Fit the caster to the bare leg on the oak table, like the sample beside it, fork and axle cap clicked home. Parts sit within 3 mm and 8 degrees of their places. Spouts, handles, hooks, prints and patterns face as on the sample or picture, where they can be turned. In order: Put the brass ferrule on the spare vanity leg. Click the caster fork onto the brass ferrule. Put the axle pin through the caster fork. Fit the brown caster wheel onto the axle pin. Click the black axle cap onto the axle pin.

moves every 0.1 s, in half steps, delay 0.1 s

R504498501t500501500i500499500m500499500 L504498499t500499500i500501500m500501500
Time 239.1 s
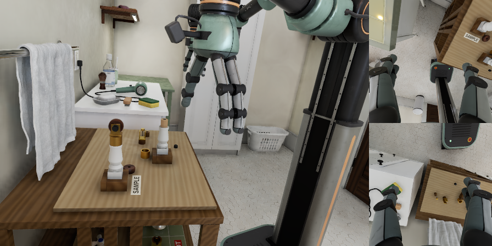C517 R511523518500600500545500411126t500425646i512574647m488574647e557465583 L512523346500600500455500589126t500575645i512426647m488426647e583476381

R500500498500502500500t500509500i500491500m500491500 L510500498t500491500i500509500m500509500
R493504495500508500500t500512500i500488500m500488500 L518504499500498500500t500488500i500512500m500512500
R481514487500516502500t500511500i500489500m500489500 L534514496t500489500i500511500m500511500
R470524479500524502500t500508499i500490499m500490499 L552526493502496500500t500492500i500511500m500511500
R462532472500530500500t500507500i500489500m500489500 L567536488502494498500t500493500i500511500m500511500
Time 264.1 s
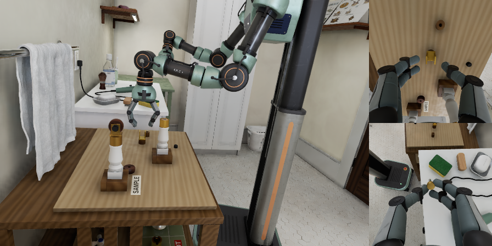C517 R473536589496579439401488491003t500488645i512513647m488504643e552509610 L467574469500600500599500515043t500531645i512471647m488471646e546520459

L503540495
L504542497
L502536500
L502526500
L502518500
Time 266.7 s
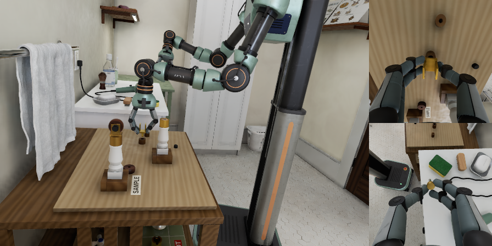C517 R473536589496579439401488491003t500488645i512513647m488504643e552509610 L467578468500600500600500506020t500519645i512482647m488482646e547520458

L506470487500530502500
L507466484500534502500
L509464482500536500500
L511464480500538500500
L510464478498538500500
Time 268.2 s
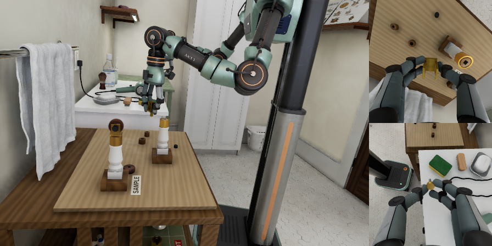C517 R473536589496579439401488491004t500488645i512513646m488504643e552509610 L478551450498600500556501417020t500519645i512482647m488482646e554515430

L532472464500536498500
L534474463500536498500
L534480463500534500500
L532486466500532500500
L526492475500524498500
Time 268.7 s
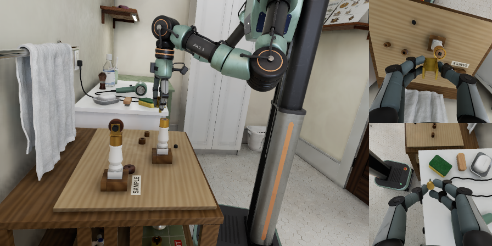C517 R473536589496579439401488491004t500488645i512513646m488504643e552509610 L486545440499600500525500403020t500519645i512482647m488482646e560504409

L516498487500512498500
L507500495500506498500
hold
hold
hold
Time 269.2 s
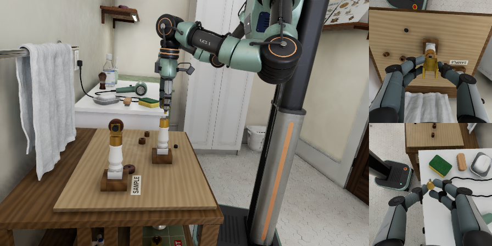C517 R473537589496580439401488491004t500488645i512513646m488504643e551509609 L489545438501600500515500401020t500519645i512482647m488482646e561501406

L504504499500498502500
L504512499
L502516502500498502500
L502518502
L502516502
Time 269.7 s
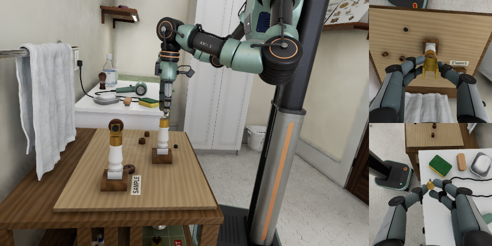C517 R473536589496580440401488491004t500488645i512513646m488504643e552509609 L489548438499600500517501401020t500519645i512482647m488482646e562502407

L502512502
L502508500
L502504500
hold
hold
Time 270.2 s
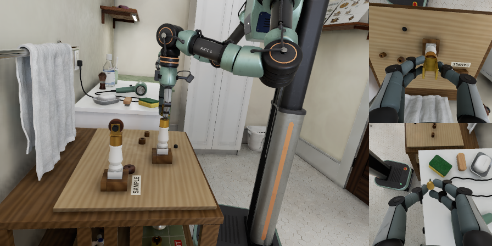C517 R473536589496580440401488491004t500488645i512513646m488504643e552509609 L489552438499600500517501401020t500519645i512482647m488482646e563504409

L502498500
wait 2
L504502501
L504508501
L502510500
L502508500
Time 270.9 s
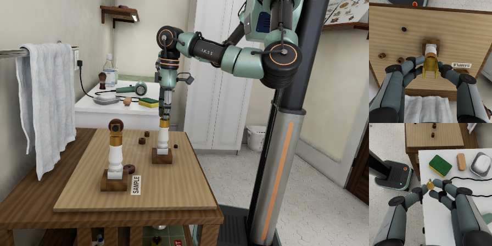C517 R473536589496580440401488491004t500488645i512513646m488504643e552509609 L489554438499600500517501401020t500519645i512482647m488482646e564505410

hold
hold
hold
L502500500t500494498i500506498m500505498
Lt500500499i500501500m500501500
L502500502t500501500i500498500m500498500
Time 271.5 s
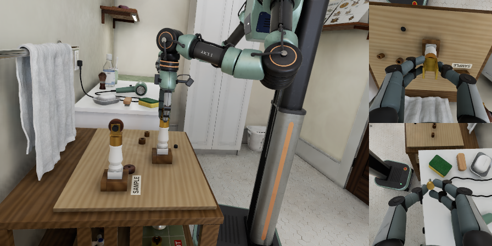C517 R473536589496580440401488491004t500488645i512513646m488504643e552509609 L489555438499600500517501401021t500520645i512482647m488481646e564505411

L502502502t500502500i500497500m500497500
L502510500t500503500i500496500m500496500
L502526500t500508500i500492500m500492500
L502552500t500517500i500487500m500487500
L502568500t500513500
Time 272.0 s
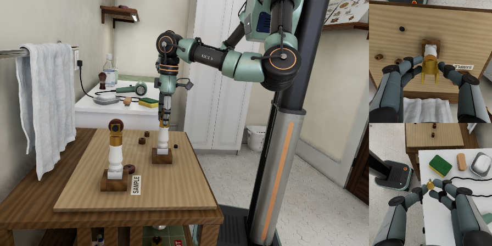C517 R473536589496580440401488491004t500488645i512513646m488504643e551509609 L489561438499600501517501401038t500528645i512474647m488473647e565508414

L502566500t500507500
L502556500500500500500
L502542500
L502530500
L506532499
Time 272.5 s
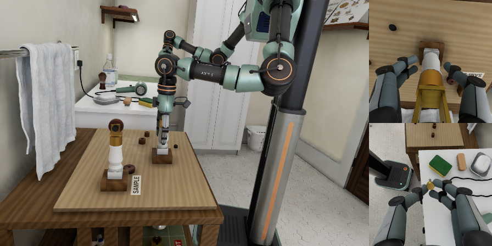C517 R474536589495579439401487491004t500488645i512513646m488504643e551509609 L489573438499600501516501401052t500535645i512466647m488466647e567512421

L506536497
hold
hold
hold
L507536495
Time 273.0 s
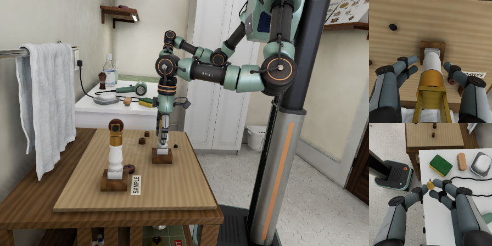C517 R474536589495579439401487491004t500488645i512513646m488504643e551509609 L488573438498600501516501401052t500535645i512466647m488466647e567513421

L507534495i500501500
L507524495t500496500i500504500m500503500
L507508495t500498500i500501500m500501500
L505476495t500495499i500504499m500505499
L504440497t500501500i500499500m500501500
L504406499t500501500m500499500
L506394501m500498500
